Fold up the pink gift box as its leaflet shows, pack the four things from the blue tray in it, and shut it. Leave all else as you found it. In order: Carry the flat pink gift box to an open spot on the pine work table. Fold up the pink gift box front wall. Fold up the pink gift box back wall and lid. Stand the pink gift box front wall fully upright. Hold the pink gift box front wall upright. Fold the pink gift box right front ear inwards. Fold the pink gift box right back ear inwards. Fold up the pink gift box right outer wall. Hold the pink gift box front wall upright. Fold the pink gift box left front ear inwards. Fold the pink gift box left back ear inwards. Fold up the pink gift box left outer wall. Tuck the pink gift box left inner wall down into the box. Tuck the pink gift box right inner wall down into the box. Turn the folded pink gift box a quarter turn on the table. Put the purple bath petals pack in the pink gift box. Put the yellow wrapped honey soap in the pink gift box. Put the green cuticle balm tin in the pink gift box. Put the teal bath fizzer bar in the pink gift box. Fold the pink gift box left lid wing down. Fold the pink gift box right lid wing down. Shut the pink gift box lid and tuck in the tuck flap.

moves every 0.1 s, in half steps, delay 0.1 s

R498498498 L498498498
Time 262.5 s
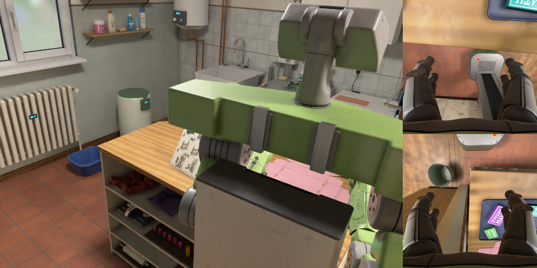C525 R632701461500600500418500558126t518426647i518574647m482574647r482426647e606654390 L555701498500600500582500442126t518574647i518426647m482426647r482574647e520658432

hold
R500500498
R500500498 L500500498
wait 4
B500504500
B499510500
B499517499
B498524499
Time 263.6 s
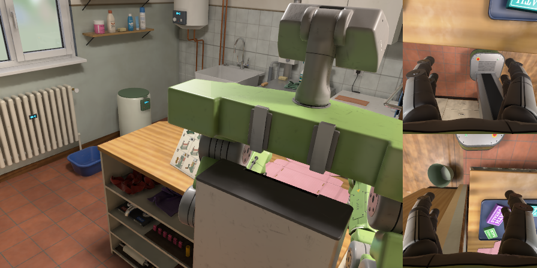C525 R631701461500600500418500558126t518426647i518574647m482574647r482426647e603654392 L554701499499600500582501442126t518574647i518426647m482426647r482574647e517658434

B498530499
B497536500
B497541499
B496546499
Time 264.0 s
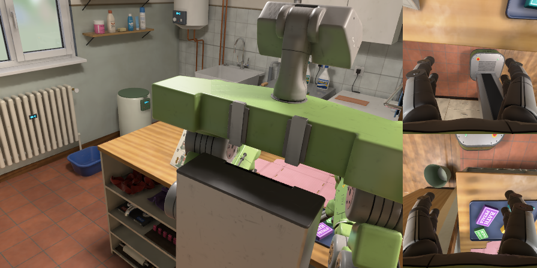C525 R619701468500600500418500558126t518426647i518574647m482574647r482426647e590654399 L542701506500600500582500442126t518574647i518426647m482426647r482574647e505658441

B496550498
B496555499
B496559499
B495562499
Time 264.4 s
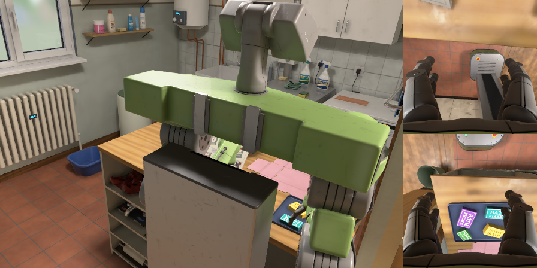C525 R601701479500600500419500558126t518426647i518574647m482574647r482426647e571654410 L524701517500600500581500442126t518574647i518426647m482426647r482574647e486658453

B495564498
B495566498
B495568498
B495569498
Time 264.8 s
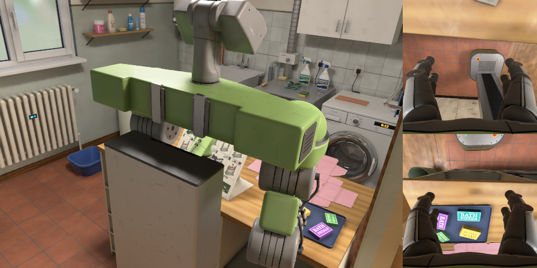C525 R581701491500600500419500558126t518426647i518574647m482574647r482426647e554654421 L504701529500600500581500441126t518574647i518426647m482426647r482574647e469658464

B495569498
B495568499
B495566499
B495565498
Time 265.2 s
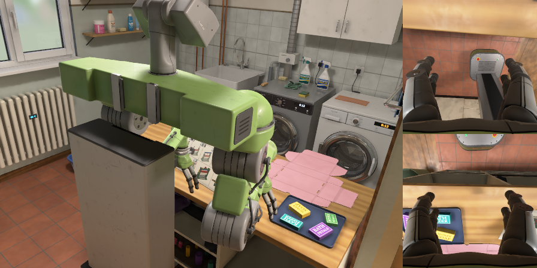C525 R557701506500600500419500559126t518426647i518574647m482574647r482426647e529654435 L480701544500600500581500441126t518574647i518426647m482426647r482574647e444658479

B496562498
B496559499
B496556499
B496552499
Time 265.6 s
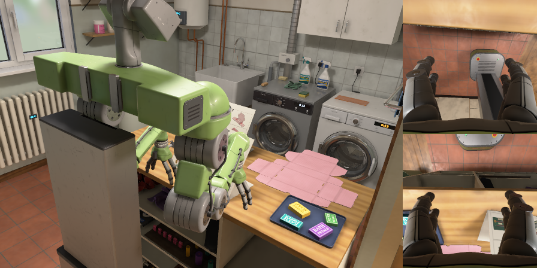C525 R532701521500600500419500559126t518426647i518574647m482574647r482426647e502654452 L456701560500600500580500441126t518574647i518426647m482426647r482574647e418658496

B496547498
B497542499
B497537499
B498530499
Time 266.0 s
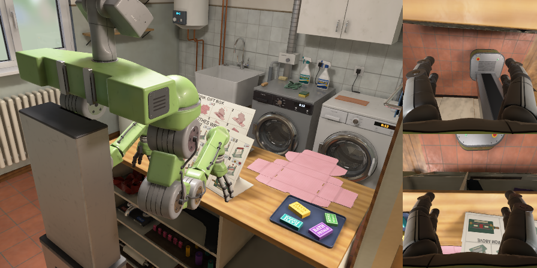C525 R516701531500600500420500560126t518426647i518574647m482574647r482426647e487654462 L440701570500600500580500440126t518574647i518426647m482426647r482574647e402658506

B498524499
B499518500
B499512500
hold
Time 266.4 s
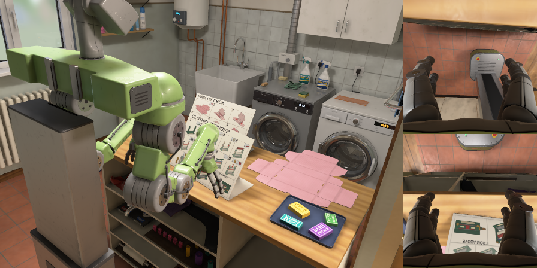C525 R508701536500600500420500560126t518426647i518574647m482574647r482426647e480654466 L432701575500600500580500440126t518574647i518426647m482426647r482574647e396658510

B500503500
B500504500
B500509500
B500513500
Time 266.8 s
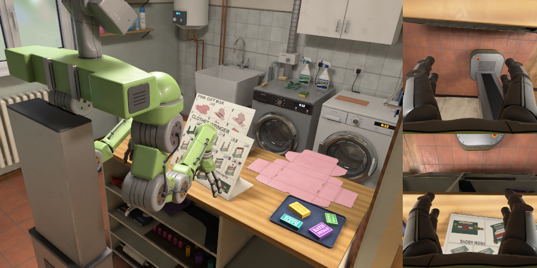C525 R508701536500600500420500560126t518426647i518574647m482574647r482426647e479654466 L432701576500600500580500440126t518574647i518426647m482426647r482574647e395658511

B500518500
B500522500
B500526500
B499529499
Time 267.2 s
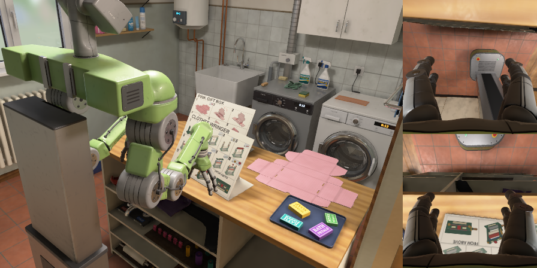C525 R501701541500600500420500560126t518426647i518574647m482574647r482426647e472654472 L425701581500600500580500440126t518574647i518426647m482426647r482574647e387658517

B499533499
B500536500
B500540500
B500543500
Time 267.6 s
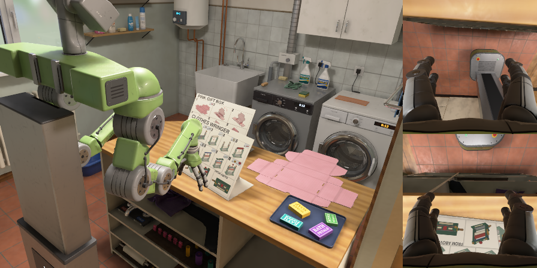C525 R492701548500600500420500560126t518426647i518574647m482574647r482426647e463654478 L415701587500600500580500440126t518574647i518426647m482426647r482574647e379658523

B499547499
B499549500
B499552499
B500555500
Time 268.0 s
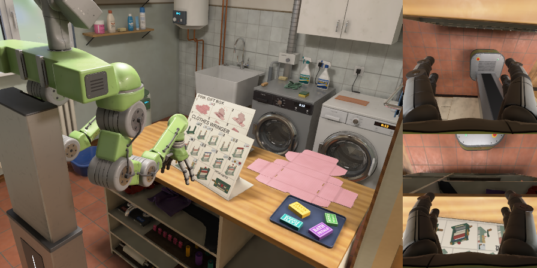C525 R476701559500600500420500560126t518426647i518574647m482574647r482426647e448654489 L400701599500600500580500440126t518574647i518426647m482426647r482574647e363658534

B500558499
B500560500
B499562499
B499564500
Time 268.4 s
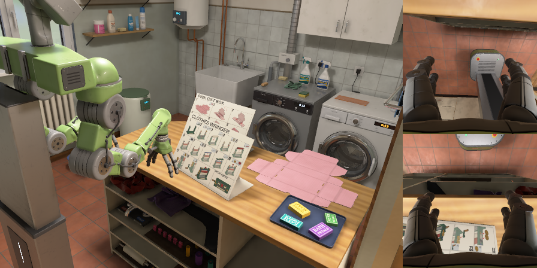C525 R457701573500600500420500560126t518426647i518574647m482574647r482426647e429654503 L381701613500600500580500440126t518574647i518426647m482426647r482574647e344658548

B499565499
B500567499
B500568499
B499569500
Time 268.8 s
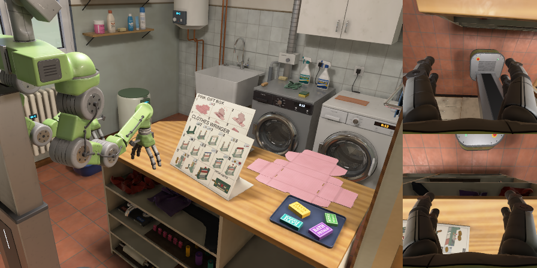C525 R435701589500600500420500560126t518426647i518574647m482574647r482426647e407654519 L359701629500600500580500440126t518574647i518426647m482426647r482574647e322658564

B499570500
B499571499
B500571499
B500571499
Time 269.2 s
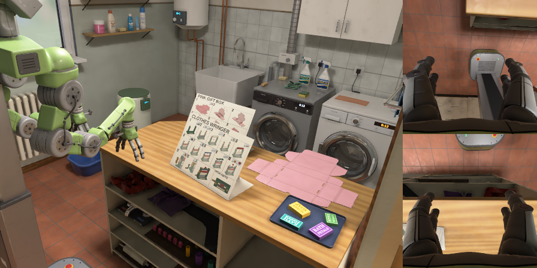C525 R409701608500600500420500560126t518426647i518574647m482574647r482426647e377654541 L333701648500600500580500439126t518574647i518426647m482426647r482574647e293658586

B500571500
B499571500
B499570500
B499569499
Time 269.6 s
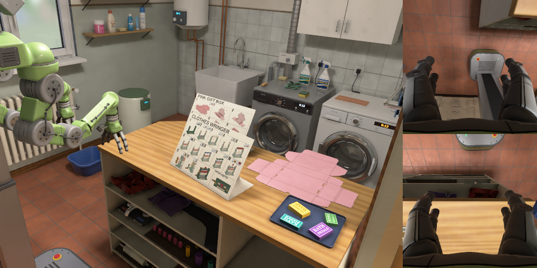C525 R388701624500600500420500560126t518426647i518574647m482574647r482426647e360654554 L313701664500600500580500439126t518574647i518426647m482426647r482574647e276658599

B499568499
B499566499
B500565499
B500563499
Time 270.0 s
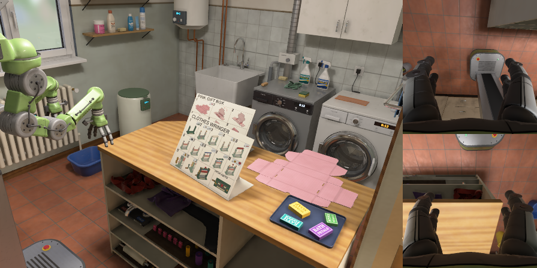C525 R363701643500600500420500561126t518426647i518574647m482574647r482426647e331654575 L287701683500600500579500439126t518574647i518426647m482426647r482574647e248658620

B499561500
B499559500
B500557500
B500554499
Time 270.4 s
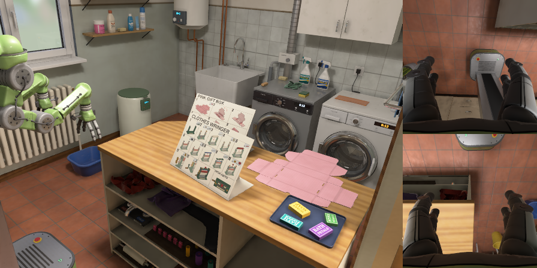C525 R343701658500600500421500561126t518426647i518574647m482574647r482426647e311654590 L267701698500600500579500439126t518574647i518426647m482426647r482574647e228658635

B499551499
B499548499
B500545500
B500542500
